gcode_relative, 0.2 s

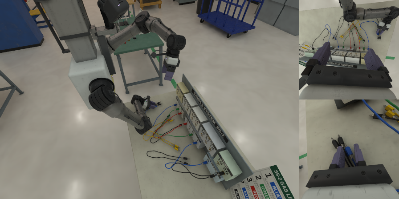R 362 38 27, 85 -24 -47, -28 -96 0, 28. L 401 -165 524, -34 -21 -92, 17 94 -28, 94. Base. Camera 175 -768 1033, 13 66 -74, 96 -26 -6

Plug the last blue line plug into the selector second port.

T1 G91 G1 X0.0 Y0.0 Z0.0 A0.0 B0.0 C0.0 S0.0
